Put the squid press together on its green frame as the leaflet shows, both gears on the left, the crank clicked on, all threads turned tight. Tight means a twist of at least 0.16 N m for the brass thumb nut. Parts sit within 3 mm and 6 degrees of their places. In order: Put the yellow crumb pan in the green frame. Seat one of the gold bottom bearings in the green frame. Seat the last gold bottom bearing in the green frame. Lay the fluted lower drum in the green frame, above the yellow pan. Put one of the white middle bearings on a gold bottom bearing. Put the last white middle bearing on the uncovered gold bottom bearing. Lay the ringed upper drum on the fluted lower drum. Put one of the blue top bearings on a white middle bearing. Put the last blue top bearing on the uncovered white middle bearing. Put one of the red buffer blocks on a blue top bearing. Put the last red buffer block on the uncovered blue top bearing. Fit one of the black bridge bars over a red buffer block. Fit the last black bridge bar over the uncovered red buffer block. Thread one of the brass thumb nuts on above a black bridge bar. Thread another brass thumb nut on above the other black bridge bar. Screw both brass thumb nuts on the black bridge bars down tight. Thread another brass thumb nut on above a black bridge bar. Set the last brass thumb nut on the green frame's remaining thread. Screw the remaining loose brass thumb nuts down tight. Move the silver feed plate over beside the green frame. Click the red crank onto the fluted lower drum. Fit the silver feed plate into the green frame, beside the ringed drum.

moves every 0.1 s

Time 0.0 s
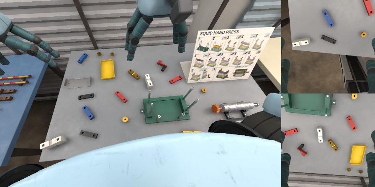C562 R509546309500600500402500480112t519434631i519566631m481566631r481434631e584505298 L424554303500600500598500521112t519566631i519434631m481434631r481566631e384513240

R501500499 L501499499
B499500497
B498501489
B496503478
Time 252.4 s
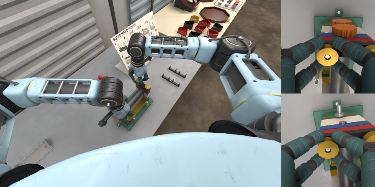C562 R498623337500600500570500429008t519488631i519512631m481513631r481487631e571561317 L479623288500600500420500560009t519513631i519487631m481487631r481512631e403565281

R500499499500456500500t500508497i500489495m500488495r500512495 L500500499501456500500t500494497i500510495m500511495r500489495
R500500499500475500500t500508497i500487495m500487495r500513495 Lt500492497i500512495m500513495r500488495
Rm500490496 L500500499500490500500t500493497i500511495m500512495r500490495
L500499499m500509496
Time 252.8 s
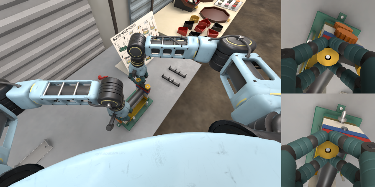C562 R498623337501600500592500461000t519493629i519507629m481507629r481493629e571560317 L479623288499600500403499525000t519507629i519493629m481493629r481507629e403567280

R500499499 Lt500497499i500507497m500507497r500493497
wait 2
Lr500492497
Li500508497m500508497
L499498499
Lt499496499
Rt500502500i500496499m500496499r500505499 Li500509496m500509496r500491496
hold
Rr500505498 Li500508497r500492497
Ri500494498m500494498r500506498 Lt500498499i500506498m500506498r500495498
Ri500495498m500495498r500505498 Lt500499500i500504499m500503499r500497499
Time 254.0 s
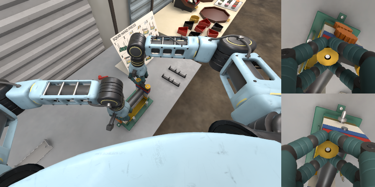C562 R498623337500600500592500461000t519493630i519507630m481507630r481493630e571560317 L479623288499600500403499525000t519507629i519492630m481493630r481506630e403567280

R500500499500510500500t499501500i500497499m500497499r500503499e498497501 L499499499500510500500t500501501i500502500m500501500r500499500
R500500499500529500500t499500500i500498499m500498499r500502499 L499499499500528500500i500501500m500501500r500501500
R500500499500548500500i500498500 L499499499500547500500t500501501m500501500e499488503
R500500499500562500500i500499500m500499500r500501500 L499500499500562500500m500500499
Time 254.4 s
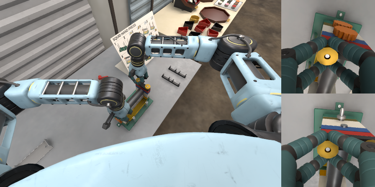C562 R498622337500600500584500446000t519492630i519507630m481508630r481492630e571560317 L479623288499600500409499541000t519507630i519491631m481492630r481507630e403566281

R500500499500570500500t500500501i500500501m500499500 L499500499500570500500t500502500i500501499m500499500
R500500499501574500500r500500501 L499500498500574500500r500501500
R500500499501576499500i500501500m500499500 L499500498500576500500
R500501499500576499500i500501500m500499500r500499500e499505499 L499500498500577501500
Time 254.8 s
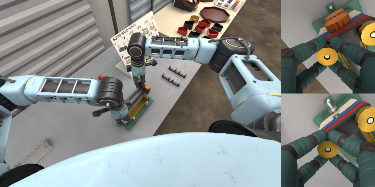C562 R497622337500600500512500401000t519491631i519507630m481508630r481492630e571562317 L479623288500600501473500596002t519509630i519490631m481492630r481508630e403561282

R500501499500576500500t500499500m500501500 L499500498500577501500t500499500i500503499m500502499r500498499
R500500499500576500500 L499499498500576501500t500496499i500506498m500505498r500495498
R500500499500576500500 L499500499500576501500i500508497m500506497r500493497e500486503
R500500499500576500500 L499499499500576500500i500506498m500505498r500494498
